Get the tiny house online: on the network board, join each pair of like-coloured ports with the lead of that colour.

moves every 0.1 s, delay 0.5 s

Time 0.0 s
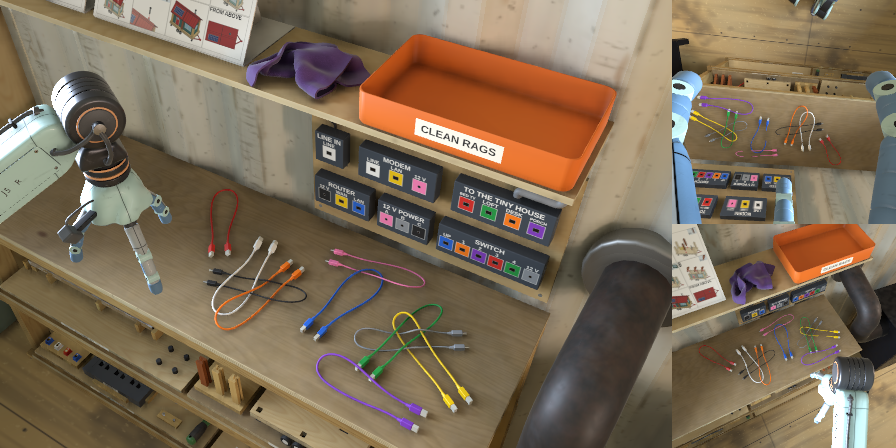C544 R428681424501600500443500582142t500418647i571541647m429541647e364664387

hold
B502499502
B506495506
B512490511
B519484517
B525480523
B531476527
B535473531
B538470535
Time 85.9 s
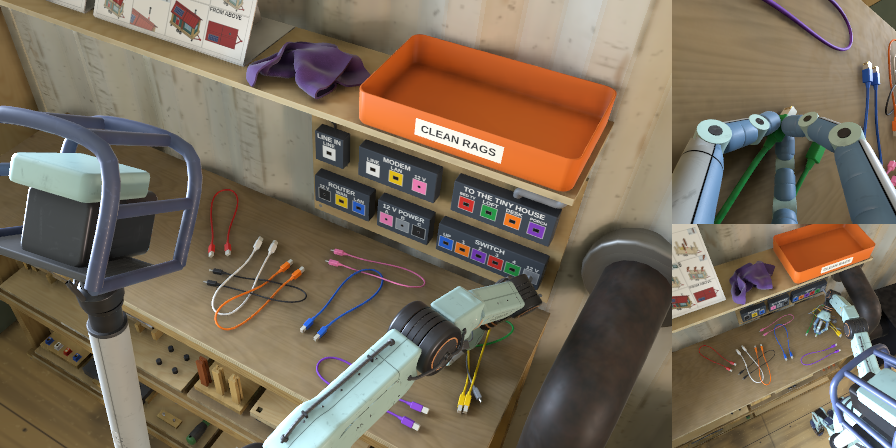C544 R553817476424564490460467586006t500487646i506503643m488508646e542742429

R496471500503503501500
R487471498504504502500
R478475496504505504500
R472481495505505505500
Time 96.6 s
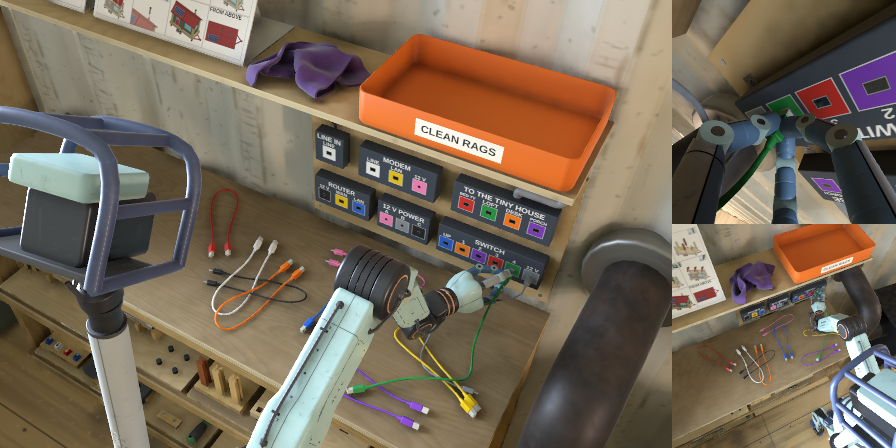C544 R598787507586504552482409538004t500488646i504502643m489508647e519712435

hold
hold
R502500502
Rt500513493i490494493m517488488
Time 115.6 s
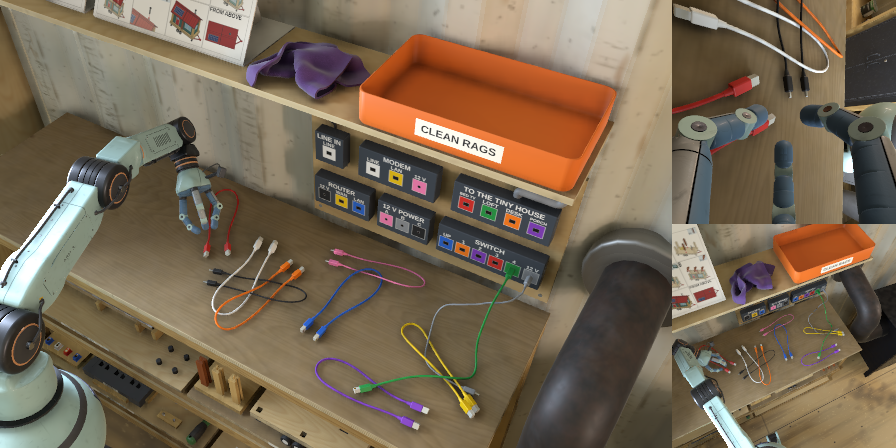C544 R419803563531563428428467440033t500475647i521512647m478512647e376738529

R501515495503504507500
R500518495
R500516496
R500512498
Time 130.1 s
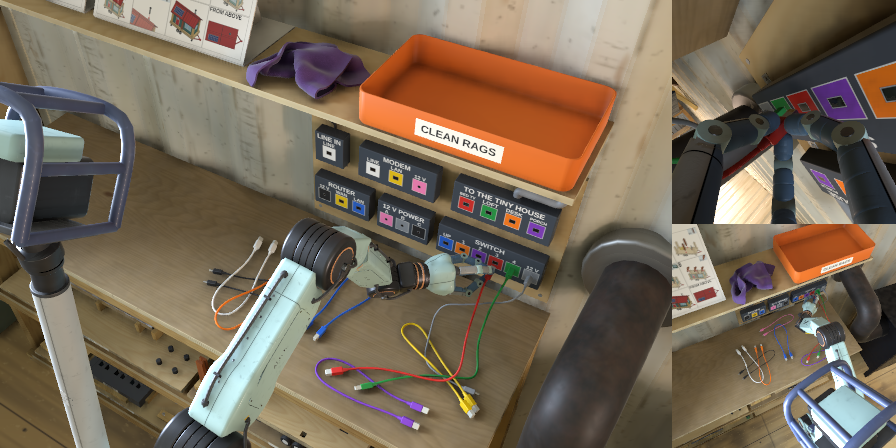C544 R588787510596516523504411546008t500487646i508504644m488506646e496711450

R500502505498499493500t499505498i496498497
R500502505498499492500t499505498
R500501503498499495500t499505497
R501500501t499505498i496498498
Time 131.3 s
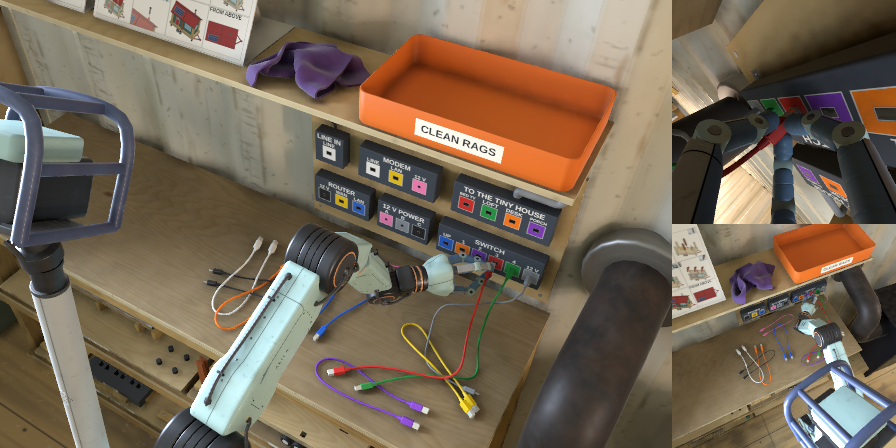C544 R589787512597505524492414550009t500486646i508504644m487506646e497716453

Rt499507497i495496496
R501500501t499507497m510492494
R501500502t499507497i494496496
Rt499507497
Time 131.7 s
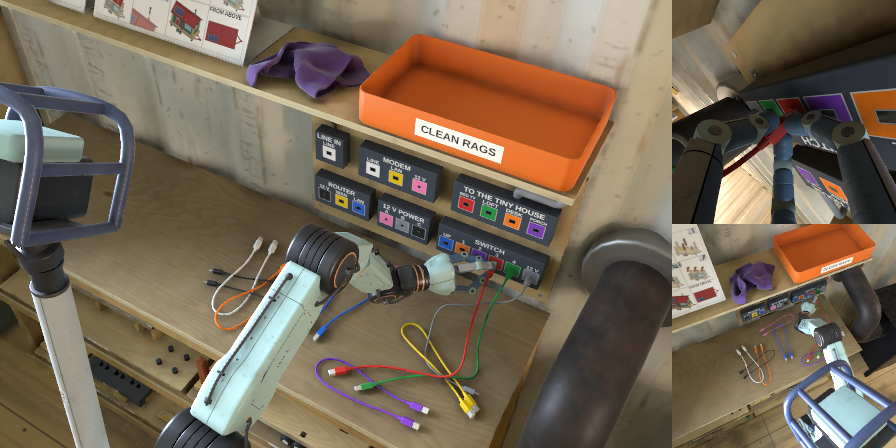C544 R590787513597505524493414550008t500487646i508505644m487506646e498717453

R500500502t499508496m511492493
Rt499508496
Rt499508496i494496496
Rt499507497
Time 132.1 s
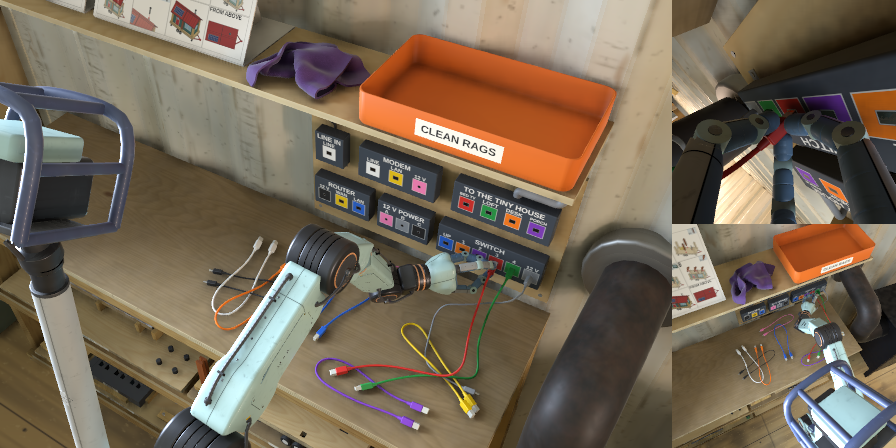C544 R590787513597505524493414550008t500487646i508504644m487506646e498717453

Rt499509495i492495494m513491492
Rt499510495i490494493m514490491
R501500501499499501500t499510495
R501500502498499502500t499510495m515490491
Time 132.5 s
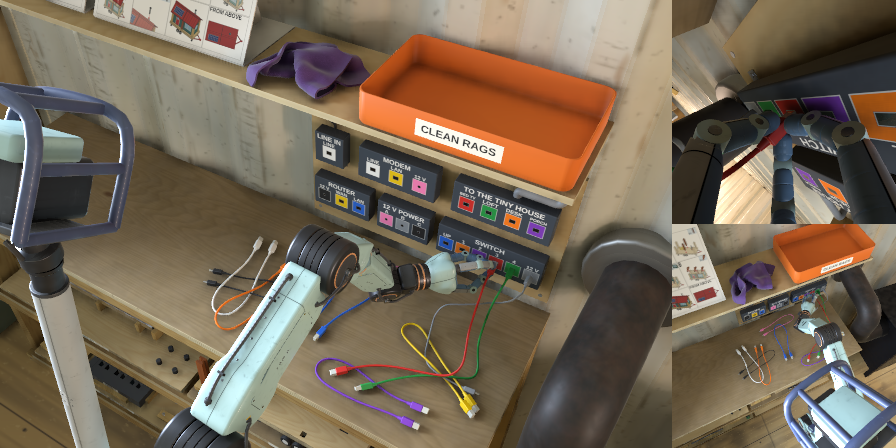C544 R590787513597505524493414550008t500487646i508504643m487506646e498717453

Rt499510495i490493493
R501499502
R501499502499499500500t499510495
R502499502t499510495
R503500501t499510495
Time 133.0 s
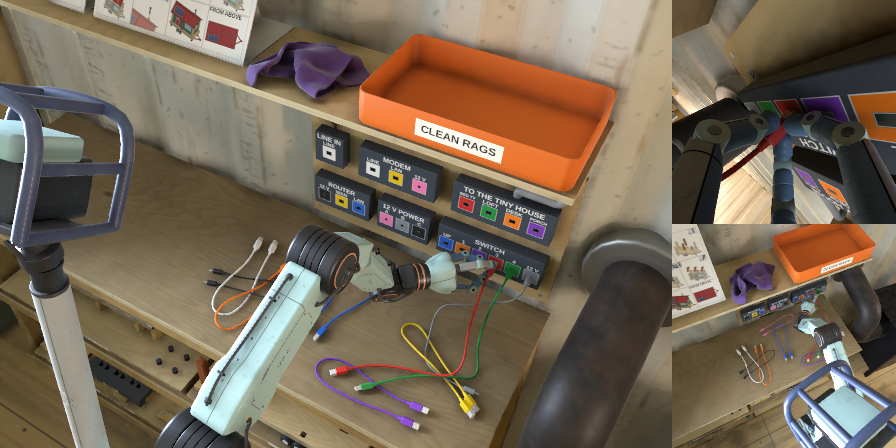C544 R590787513597506524493414550008t500487645i507504643m487506646e498717453

R503501502t499510495
R503502502t499511495
R502502502t499511495i491494494
R501502502t499511495
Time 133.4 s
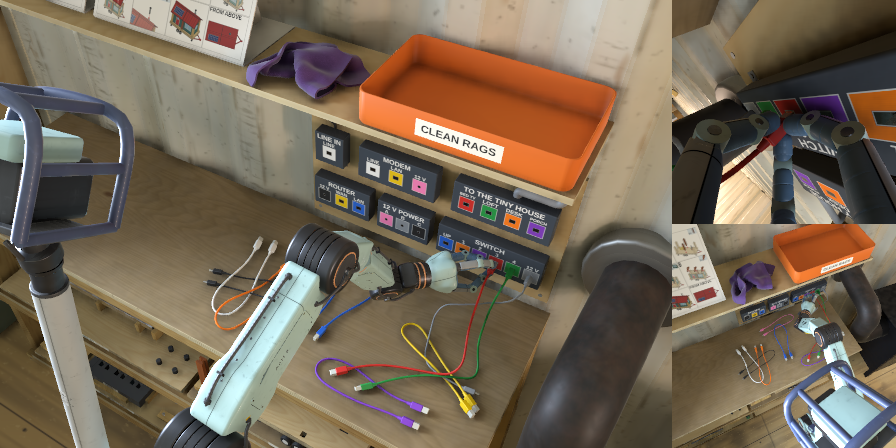C544 R590786514597507524494415552007t500487645i507504643m487506646e498716452

R501501503t499511495
R502500503t499511495
R502500502t499511495
R502500502t498511495
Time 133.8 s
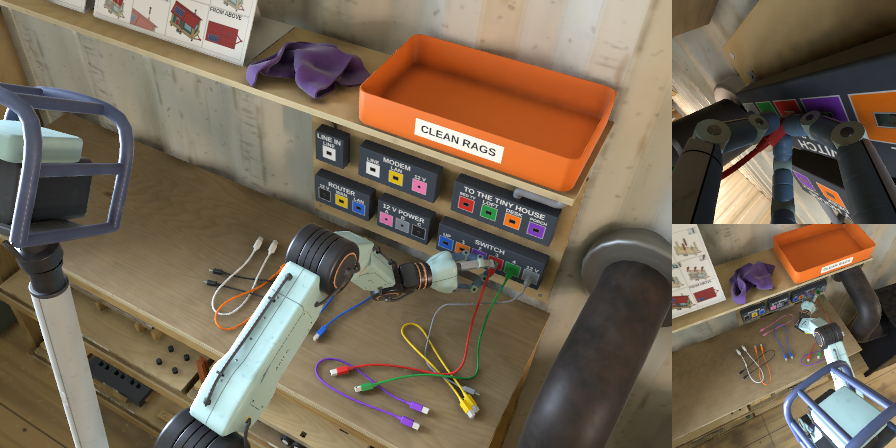C544 R591787514597507525493415552007t500487645i507504643m487506646e498716452

Rt498511495
Rt498511495
Rt498511494i491494493m516490490
R503500504500500501500t498512494i490493493
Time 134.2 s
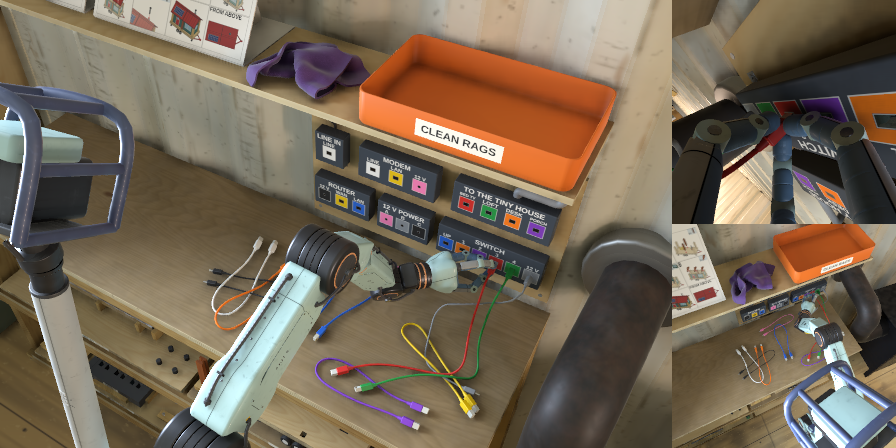C544 R591787514597507525493415552007t500487646i507504643m487505646e498716452

R504500506500499502500t498512494m517490490
R504500507t498512494
R505500507t498512494i491494493
Rt498512494
Ri491496493m518493490
hold
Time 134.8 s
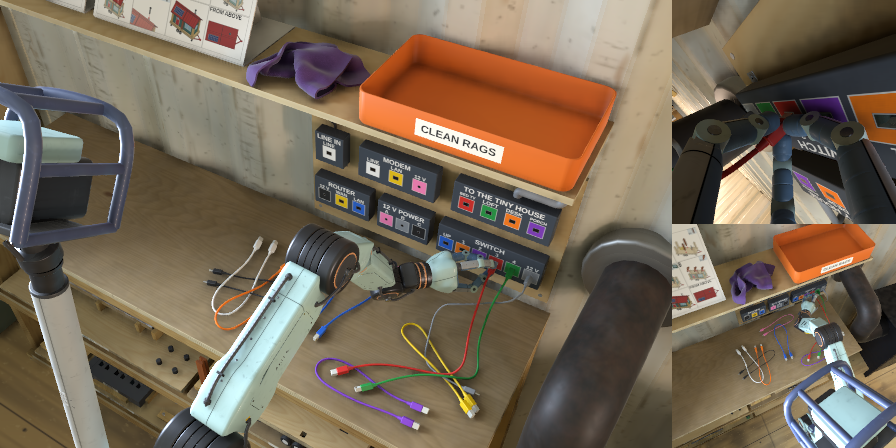C544 R591787514597508525494415552007t500487645i507504643m487505646e498716452

R505500505500501500500
Rt500510495i494497495m512493493
R503500502t500503499i499499499m504497498
R501500500t500499500i502501500m499500500
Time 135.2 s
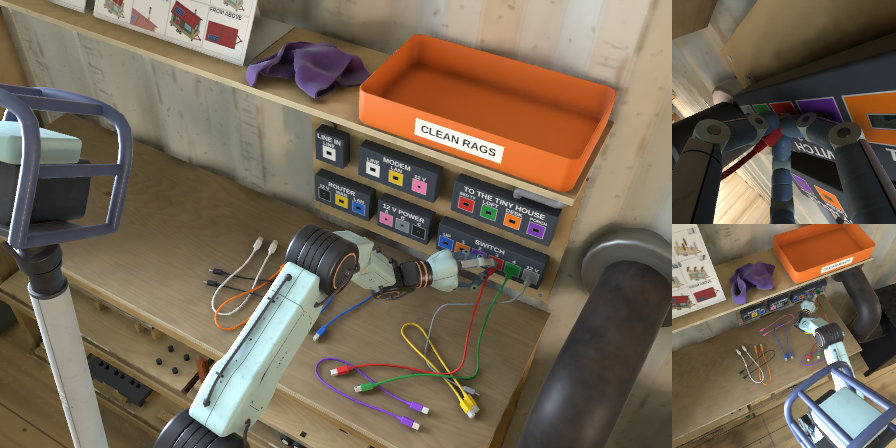C544 R591786515596509526494415552006t500487646i505502643m487505646e498716452

R501501500500501501500t500497500i504502500m497501500
R501501500500499501500t500497500m497501500
R501500498501493499500
R501501496502487499500i504502502
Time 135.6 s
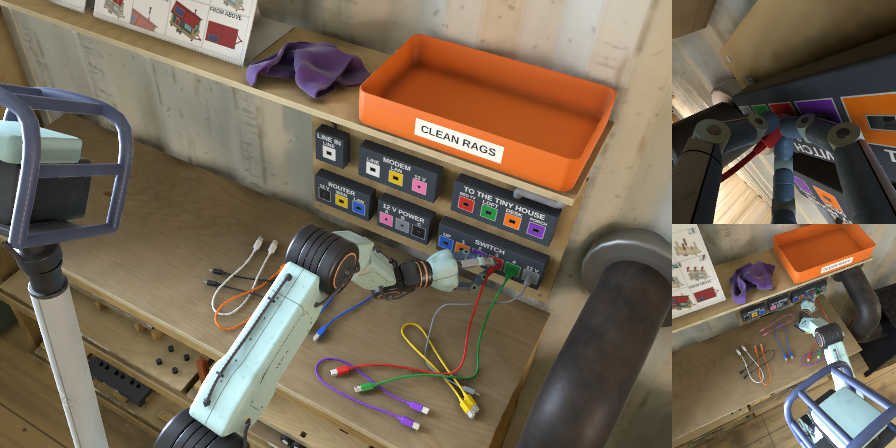C544 R591786515596509526493415552005t500487646i504502643m488506645e498716452

R501501493502484499500
R500501491502483499500
R499502490502482499500
R499502489503482499500
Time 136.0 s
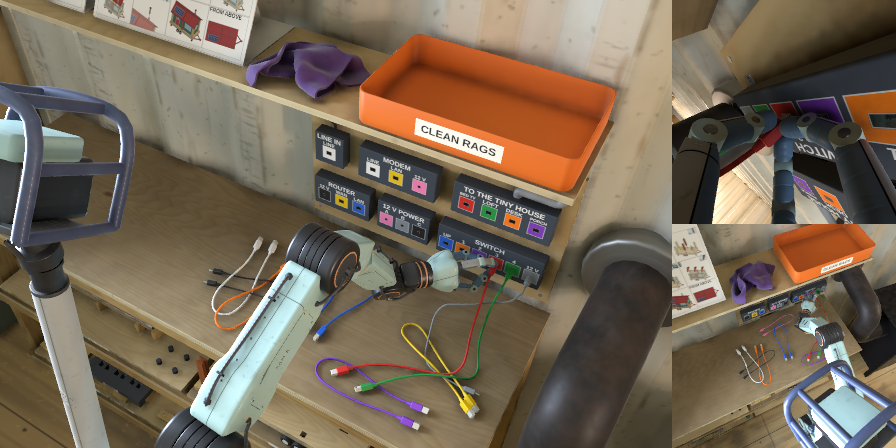C544 R591787514596509527493415552009t500484646i505502641m486507646e498715452

R499502489503482499500
R499502490502482498500
R500501491502482498500
R500501493502483499500
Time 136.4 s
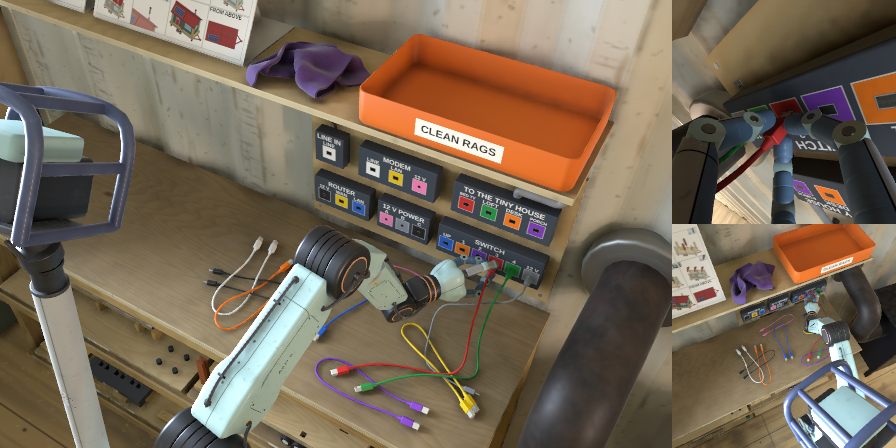C544 R591787513588506548481414547013t500483646i509504643m485508646e503712446

R500501496501489499500
Ri503502501
Rt500499500i505504502m499501500
Ri506504502
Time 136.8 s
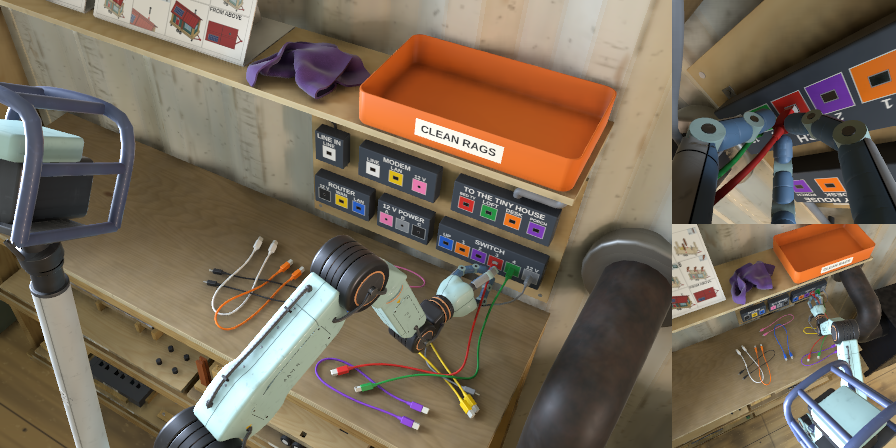C544 R589788509572503569468413537014t500483646i509504644m485508646e510711438

Rt500504501i500500503m503499501
R502499499i499499502m503499501
R503498498t500505500i497499500m504499500
Rt500506500i495497500m505498500
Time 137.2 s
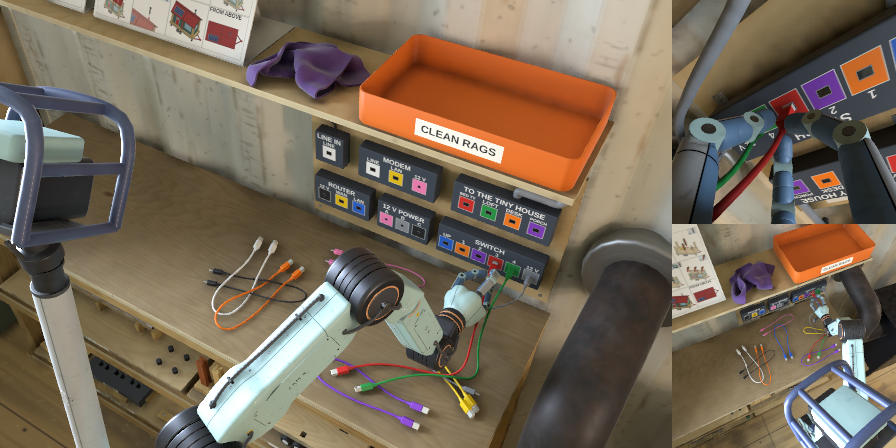C544 R589788507560501580461413530014t500483646i509504644m485508646e515712434

Rt500506500i495498500m505498500
Rt500505500i496498500m504498500
Rt500500499i500500499m505497500
R500499501t500507497i492495496m507496497
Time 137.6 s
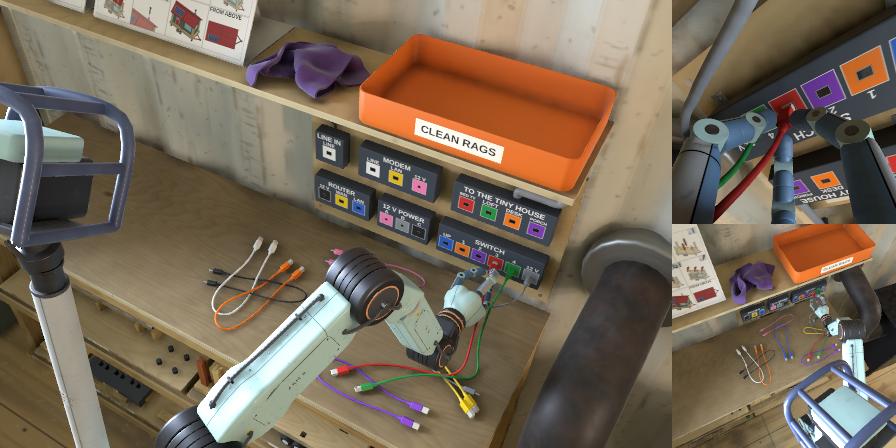C544 R589788507560501580461413530014t500485647i513507647m486508647e515713434

R499499503t500509495i489493494m509494494
R499499504t500510496i488493494m509494494
R500499504t500510495i489494494m510494493
R502500505t500511495i488493493m512493493
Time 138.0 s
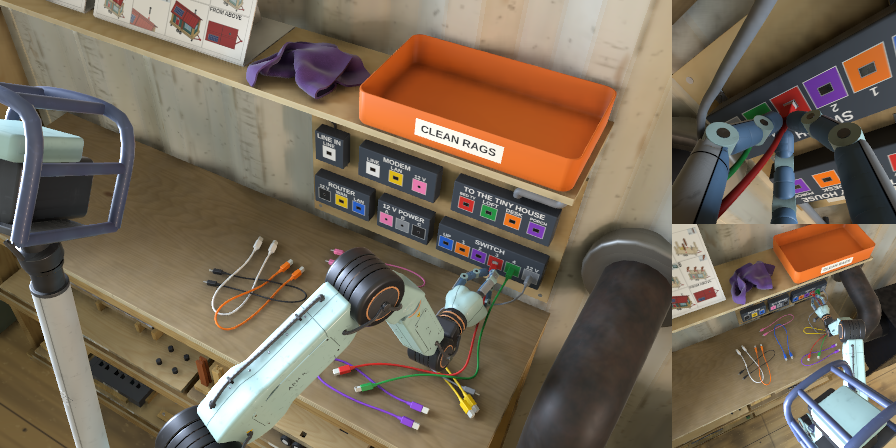C544 R590787506560501580461413530006t500490648i510506648m490506647e515712433

R504500507t500511494i487493492m513492492
R505500508t500512494i486492492m514492491
R506500510t500513493i485491491m515491490
R507501512t500514493i484491490m516490489
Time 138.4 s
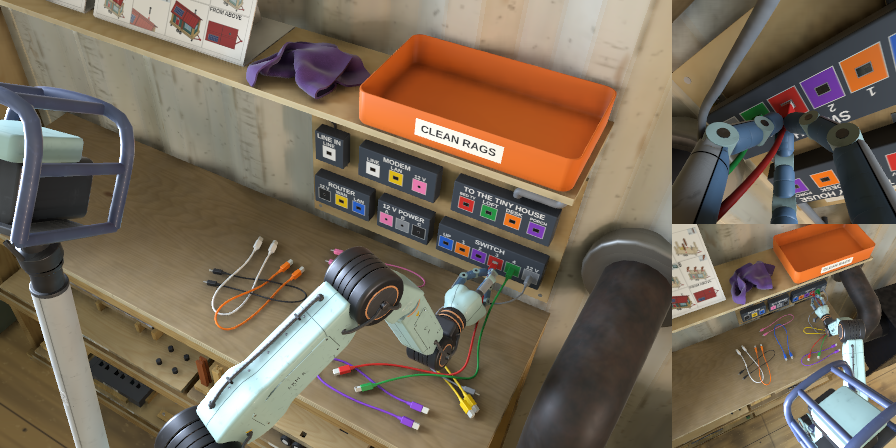C544 R589787507560501580461413530003t500491647i508504646m491505647e515712434

R508501513t500515492i483490489m517490488
R508500512m518489488
R509500514t500516491i482489488m520489487
Rt500517490i481489487m521488486
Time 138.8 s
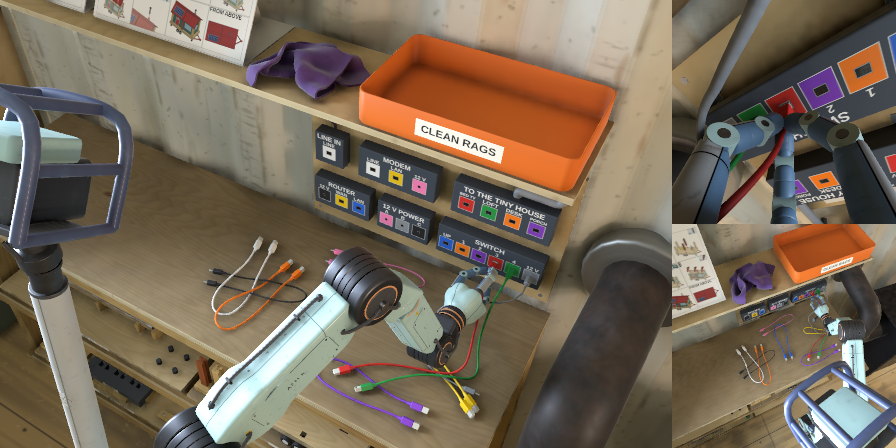C544 R589787508560501580461413530003t500491647i508504646m491506647e515712434

Rt500518489i480488486m522488485
hold
Rt500519489i478487485m524487484
R508500512m524487484
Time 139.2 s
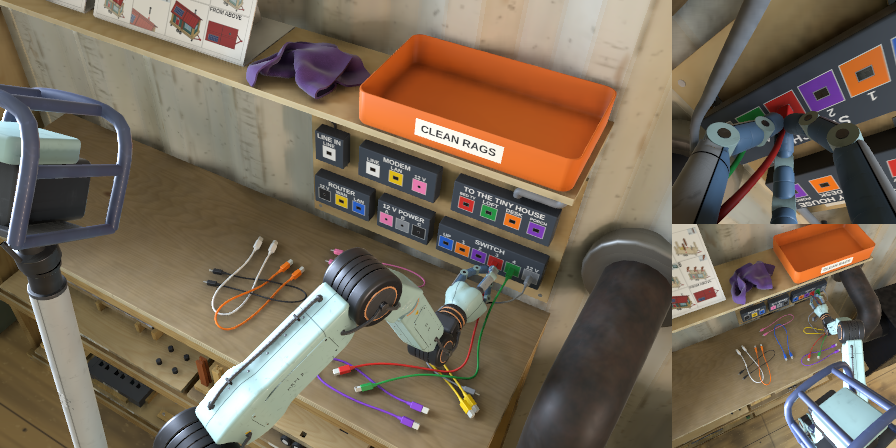C544 R590787509560501580461413530003t500491647i507504646m490505647e515713435

R505500507t500512492i486492490m517491488
R501500501t500498498i501500498m502499497
R500500499t500488500i511506501m492505500
R498501497t500486501i513508502m490506501
R491499490t500488501i513508502m489507501
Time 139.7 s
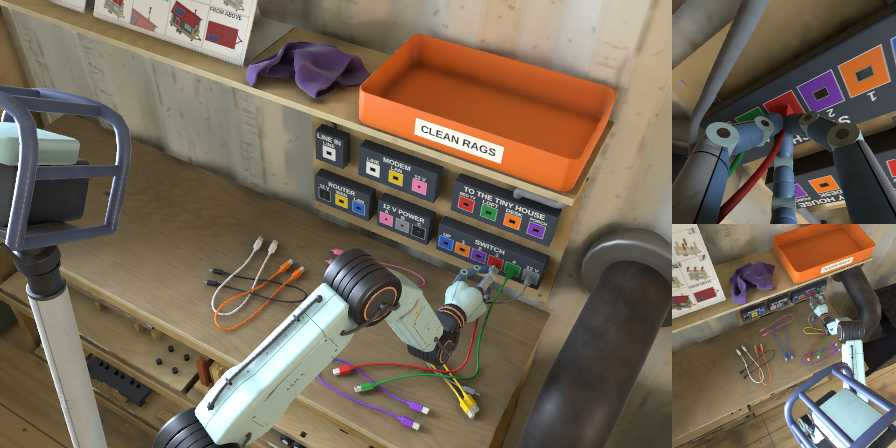C544 R590787509560500580461413530003t500491647i507504645m490505647e515714435

R485498482501501501500t500495500i506504501m495503500
R478498474503502501500t500499500
R473498469505504502500t500501500
R470499468511509506500
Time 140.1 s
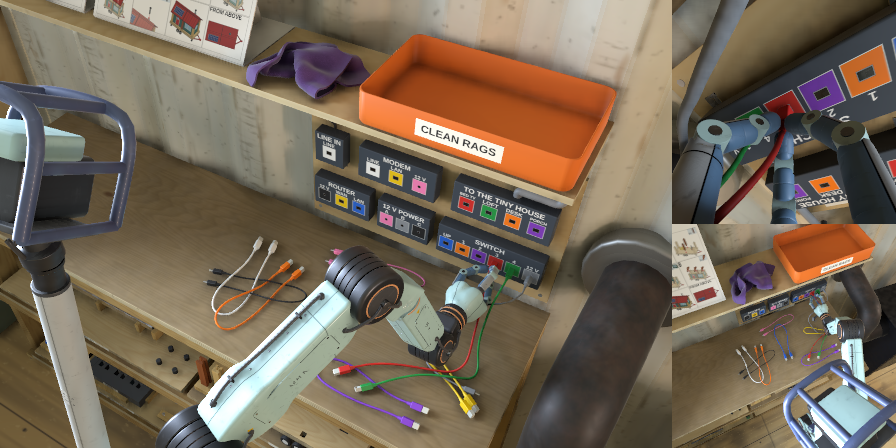C544 R590787509560501580461413530012t500485646i511506645m487507646e515713434

R470501472516514509500
R472503475519517510500
R475503478519518509500
R477504480519518509500
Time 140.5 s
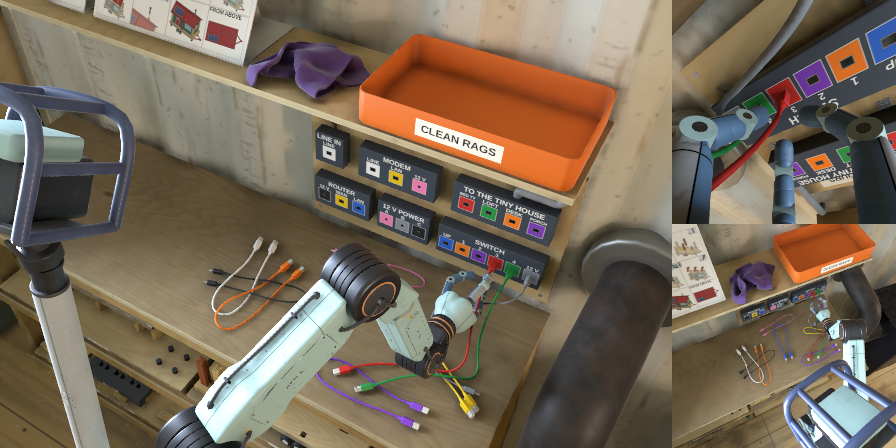C544 R582787500562499579463412528030t500477646i520512647m480511646e514709433

R478504481520518510500
R479504483520518510500
R480504484519518510500
R480504484519518510500
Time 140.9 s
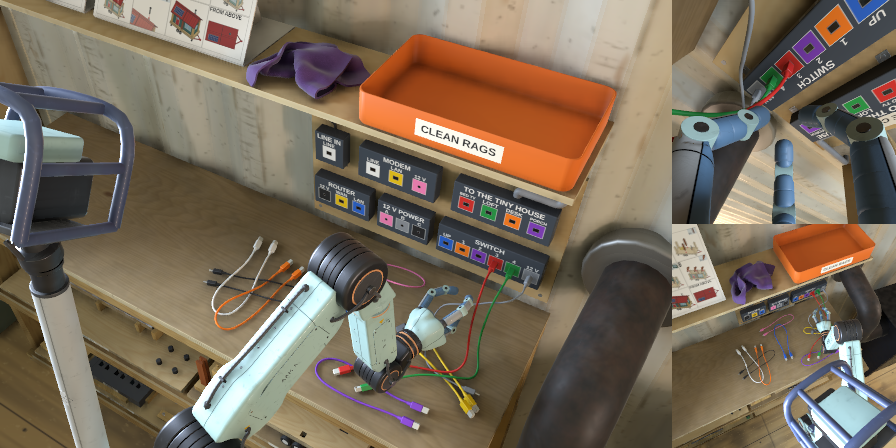C544 R570787487577492563480403512030t500477646i520512647m480511646e508707437

R480504484520518510500
R481504485520518510500
R481505485519519510500
R481505485519519510500
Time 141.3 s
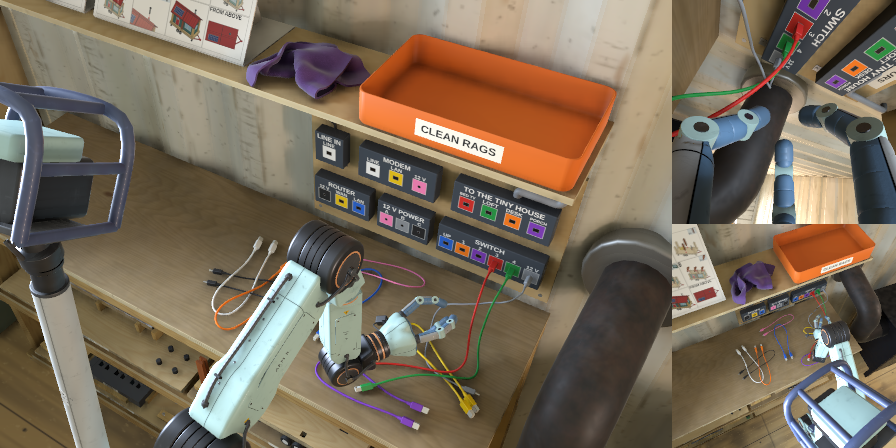C544 R561789478592490539495401487030t500477646i520512647m480511646e499709447

R481505485520518510500
R481505485520518510500
R481505484519518511500
R481506483519518511500
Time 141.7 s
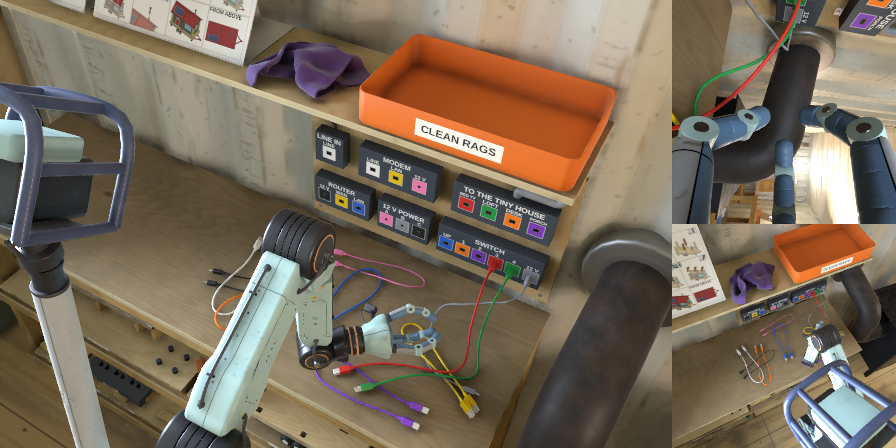C544 R553791471599498512503409459030t500477646i520512647m480511646e488707452

R481507482519517510500
R480509480519517510500
R479510478519518510500
R479513476518517510500
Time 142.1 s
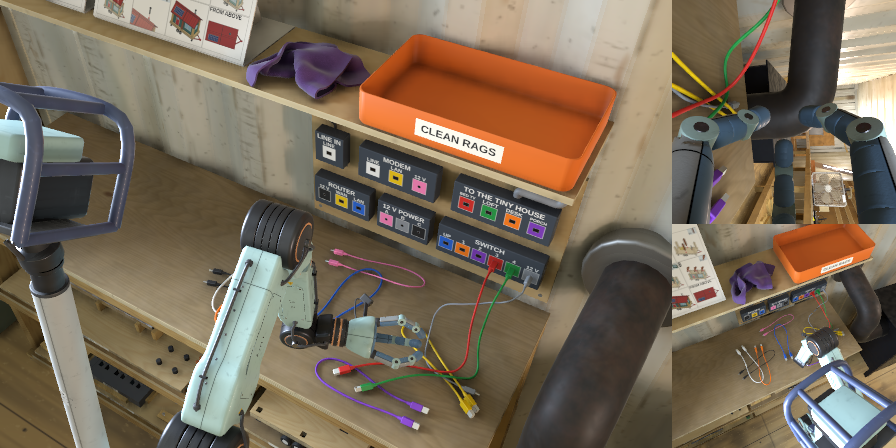C544 R545793463598513487502425434030t500477646i520512647m480511646e479702453

R481518475516515509500
R489521478511510506500
R497520484505505503500
R500513492
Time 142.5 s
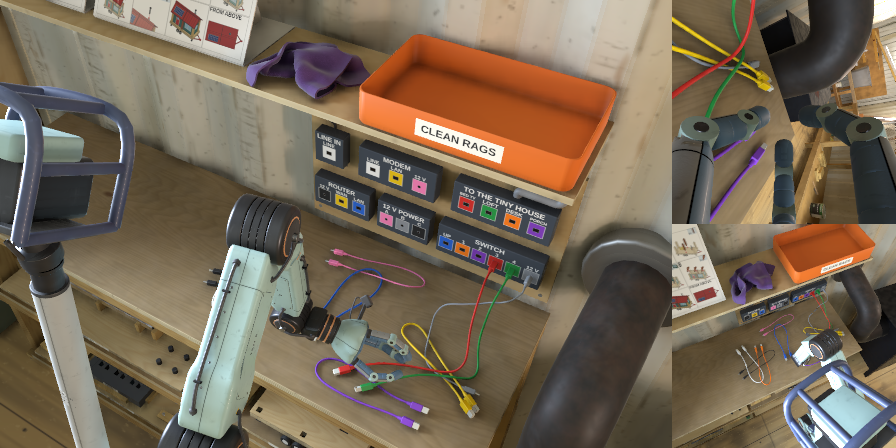C544 R536797454589534470493446416030t500477646i520512647m480511646e474694449

hold
hold
hold
R505503498496500502500
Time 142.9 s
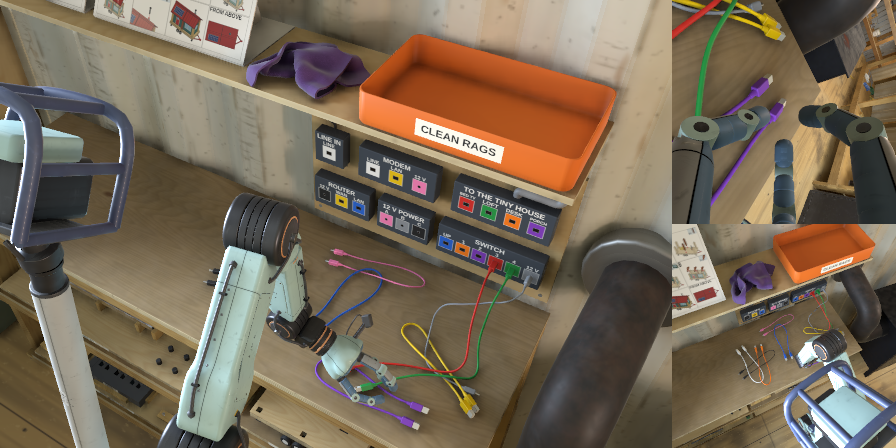C544 R529806444579550464482463409030t500477646i520512647m480511646e474691445

R510506496493500504500
R512507494492500505500
R512507492492500504500
R516512489495500502500
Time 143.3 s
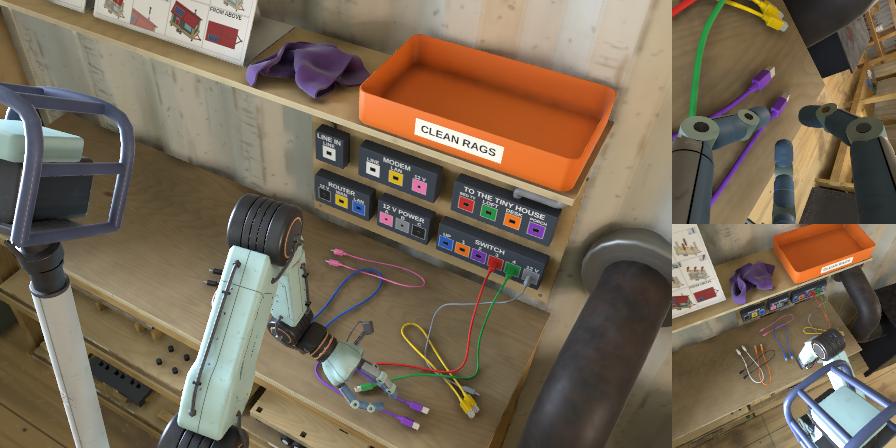C544 R529808443578551463481463409030t500477646i520512647m480511646e475692446

R519516488498500501500
R515514491
R507510495
R502505499
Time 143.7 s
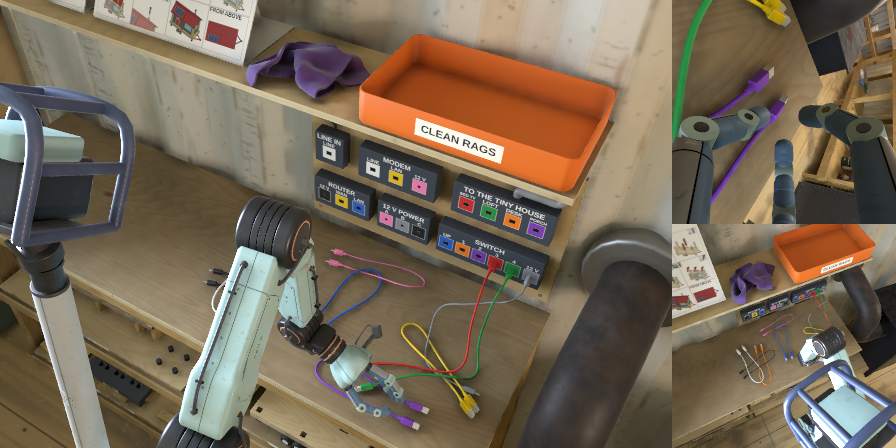C544 R533811440575551458483453413030t500477646i520512647m480511646e479694447

hold
hold
R499501498t500505500i495497500m504498500
R499503498t500511500i490494500m509495500
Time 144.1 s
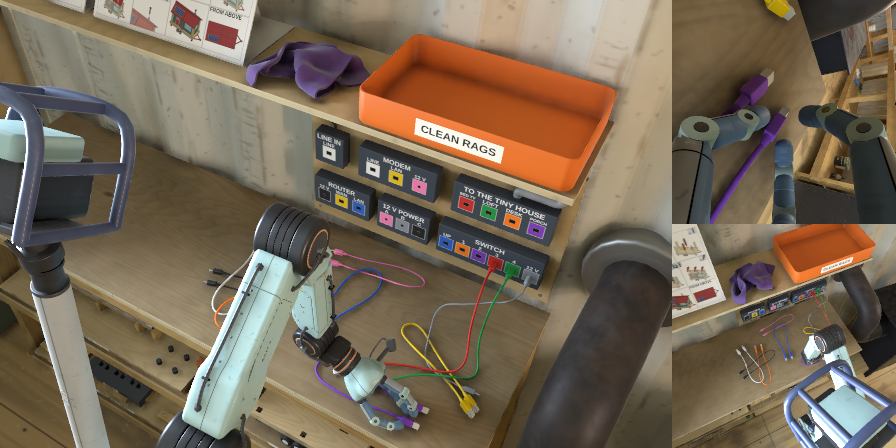C544 R540816436574550456484450415030t500477646i520512647m480511646e485700448

R500503499t500511500i489494500m509495500
R500503500t500501500i497498499m502499500
R500502500t500506497i493496496m508495496
R500502500t500510495i489493493m513492493
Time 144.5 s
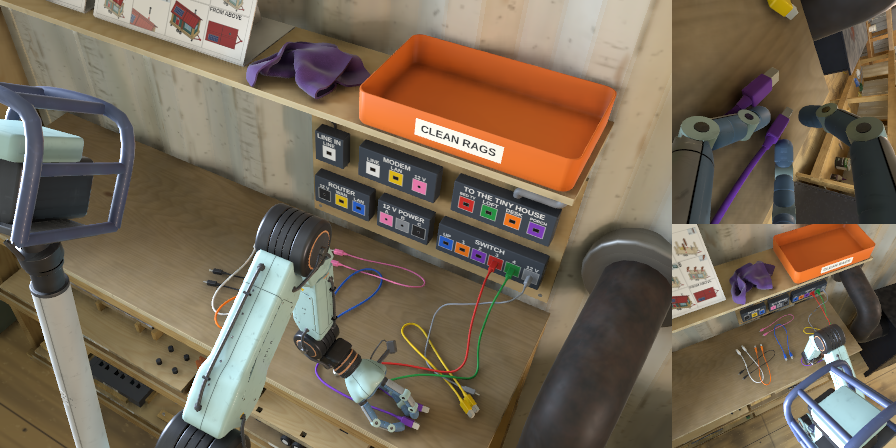C544 R540817436574550456484450415029t500478646i520512647m480511646e486701449

Rt500511496i488493494m514491493
Rt500508497i493496497m512492494
R500498499t500508496i492495496m513491493
R500496499t500508496
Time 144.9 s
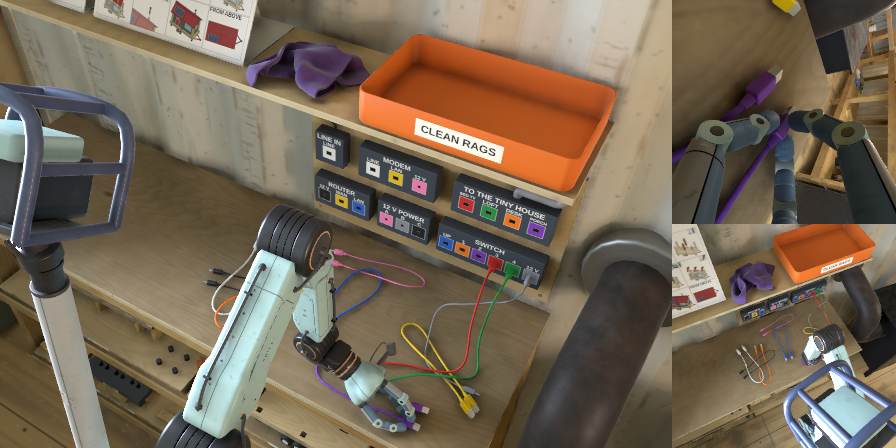C544 R540818435574550456484450415012t500487646i511507646m486509647e487702449

R500496500t500507497i495496497m511492494
Rt500505498i497498498m509493495
hold
Rt500506497
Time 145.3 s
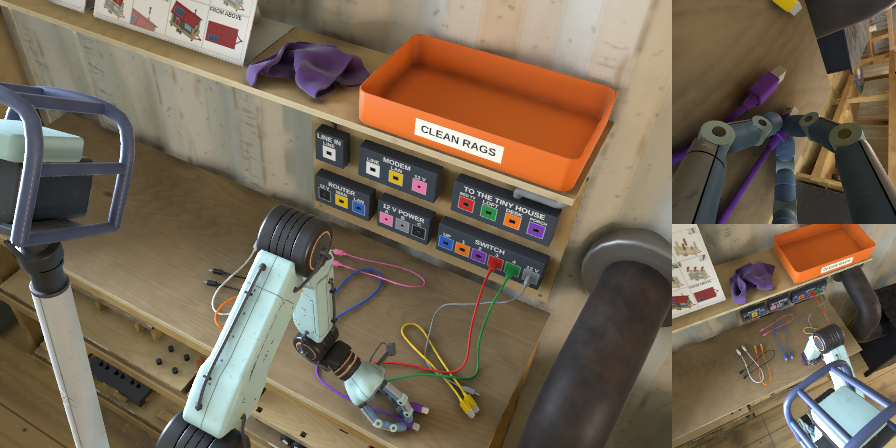C544 R540819435574550456484450415006t500489646i506504644m487509647e487702450

hold
R501495502t500508496i494496496m512492493
R503484505
R501472508
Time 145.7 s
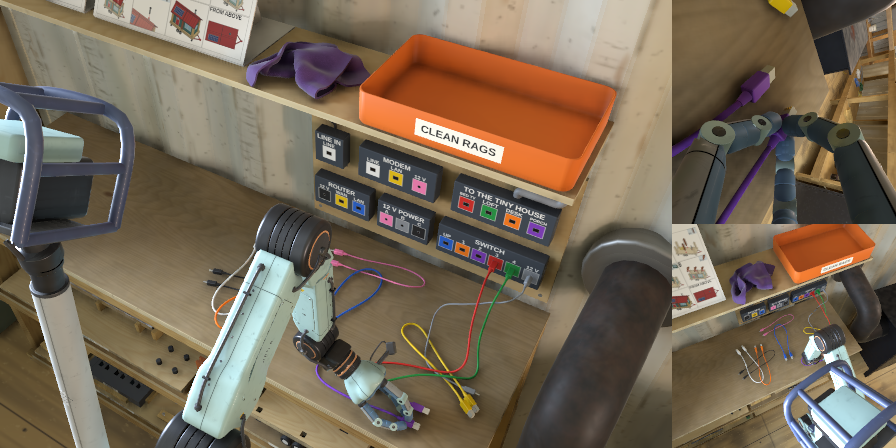C544 R540817435574550456484450415006t500489646i506504644m487509647e486701449

R497463509
R488457511500497500500
R477453516500491500500
R470453519501485499500t500509496i493496496m513491493
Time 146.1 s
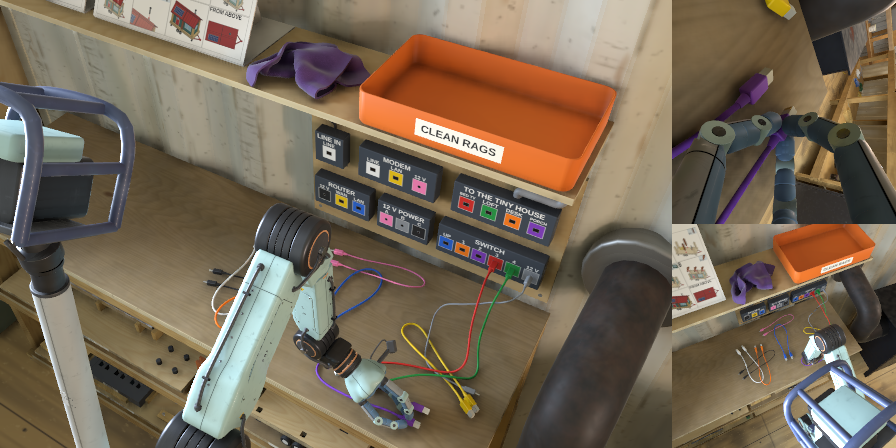C544 R540816436574550456484450415006t500489646i506504644m487509647e486700448

R468454521501480498500t500510495i492495495m515490492
R470454522501478497500t500511494i490494493m516489490
R473454524502477496500t500512494m517489489
R475455525503477495500i490494493
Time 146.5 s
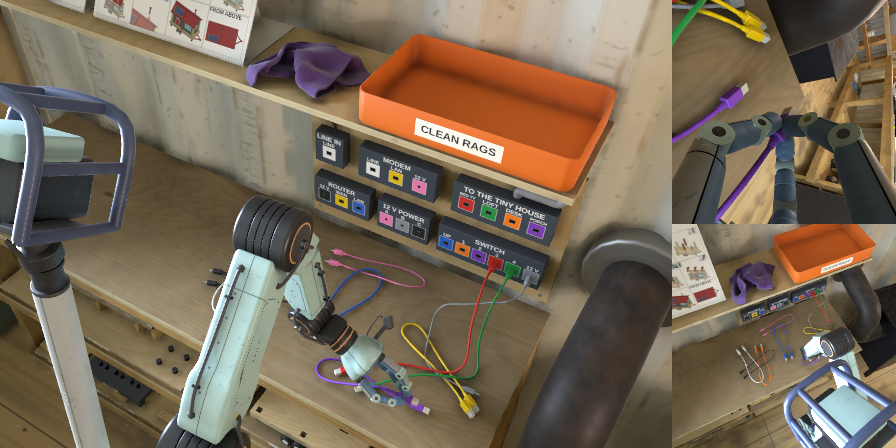C544 R537799441576551459487450414006t500489646i506504644m487509647e479688440

R475454527503477493500
R476454528503477492500
R477455528504478492500
R479453526504479490500
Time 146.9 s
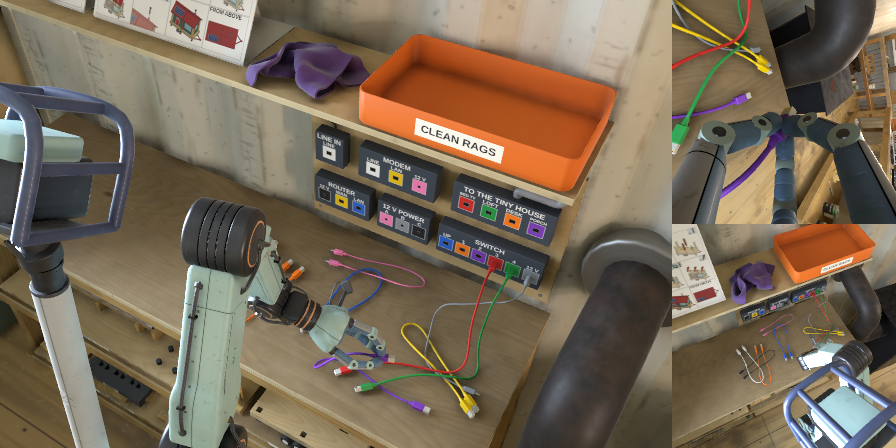C544 R523778451586548486512452413005t500489646i505503644m488508647e464673423

R482451523504481489500
R486447518505484488500
R492444512505487486500
R497442509505490484500
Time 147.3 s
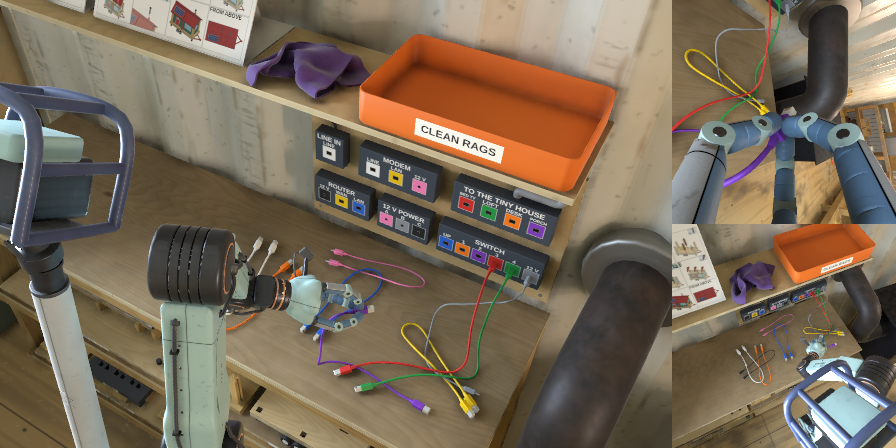C544 R512757464590539519537453420005t500489646i505503644m488508647e457665402

R502442508505493484500
R505442509504495483500
R508443510502498482500
R516459507497501481500
